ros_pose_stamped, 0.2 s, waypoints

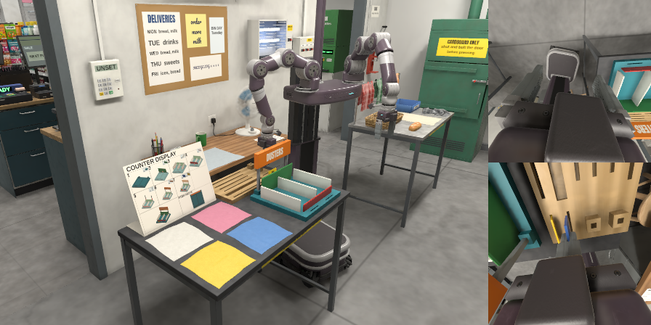R 20 -428 115, 0 -1 -100, -96 -27 0, 3. L 457 -25 294, 0 0 -100, 0 -100 0, 94. Base. Camera 1468 -1557 832, -77 52 -37, 56 83 -1
right_pose: {position: {x: 0.0203, y: -0.4277, z: 0.1151}, orientation: {x: 0.796, y: -0.606, z: 0.004, w: 0.005}}
right_gripper: {position: 0.0029}
left_pose: {position: {x: 0.4575, y: -0.0255, z: 0.2936}, orientation: {x: -1.000, y: 0.000, z: 0.001, w: 0.001}}
left_gripper: {position: 0.0940}
base: {forward: 0.0000, left: 0.0000, turn_left: 0.000}

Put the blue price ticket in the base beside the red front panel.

right_pose: {position: {x: 0.0262, y: -0.4398, z: 0.1612}, orientation: {x: 0.796, y: -0.606, z: 0.001, w: 0.002}}
right_gripper: {position: 0.0000}
left_pose: {position: {x: 0.4575, y: -0.0253, z: 0.2936}, orientation: {x: -1.000, y: 0.000, z: 0.001, w: 0.001}}
base: {forward: -0.0001, left: 0.0000, turn_left: 0.000}
